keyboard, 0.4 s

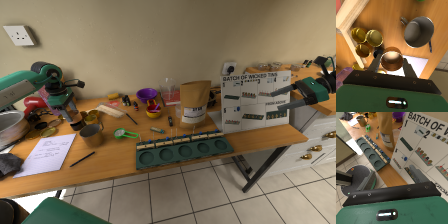R 449 289 444, -72 64 26, 35 0 94, 100. L -459 391 477, 0 100 0, 20 0 -98, 60. Base. Head 18 38. Camera 522, 0 62 79, 100 0 0

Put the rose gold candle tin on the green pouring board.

L> d86 r3 s36 x4
